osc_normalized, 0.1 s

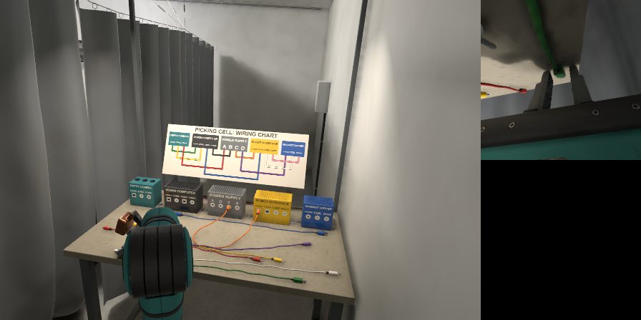R 366 234 19, 15 75 -64, -98 19 0, 26. Base. Camera -642 -194 721, 95 -1 -31, 0 -100 3

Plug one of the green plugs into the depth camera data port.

[0.000, 0.000, 0.000, 0.000, 0.000, 0.000, 0.52, 0.000, 0.000, 0.000]
